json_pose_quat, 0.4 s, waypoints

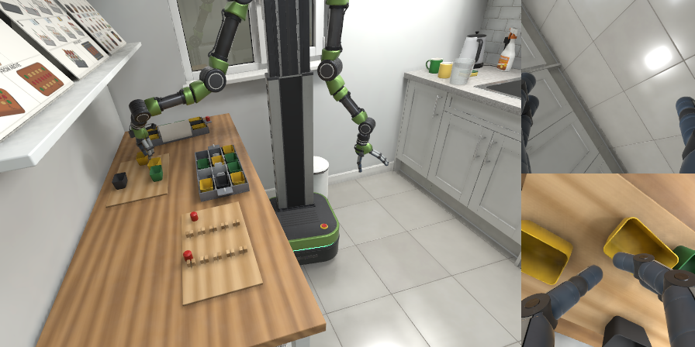R 210 -758 947, 0 0 -100, 69 72 0, 22, tips 0 -14 145, 12 13 147, -12 37 147. L 196 382 687, 29 41 -87, -50 -71 -50, 126, tips 0 75 145, 12 -74 147, -12 -74 147. Base. Camera 1485 -276 1539, -85 3 -53, 10 99 -10
{"right": {"position": [0.210, -0.758, 0.947], "rotation": [0.001, -0.375, -0.927, 0.001], "gripper": 0.022, "thumb": [0.000, -0.014, 0.145], "index": [0.012, 0.013, 0.147], "middle": [-0.012, 0.037, 0.147]}, "left": {"position": [0.196, 0.382, 0.687], "rotation": [0.248, -0.921, 0.291, -0.077], "gripper": 0.126, "thumb": [0.000, 0.075, 0.145], "index": [0.012, -0.074, 0.147], "middle": [-0.012, -0.074, 0.147]}, "base": [0.000, 0.000, 0.000]}

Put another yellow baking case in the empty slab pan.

{"right": {"position": [0.209, -0.756, 0.916], "rotation": [0.002, -0.370, -0.929, 0.001], "gripper": 0.021}, "left": {"position": [0.196, 0.382, 0.686], "rotation": [0.247, -0.921, 0.291, -0.077]}}
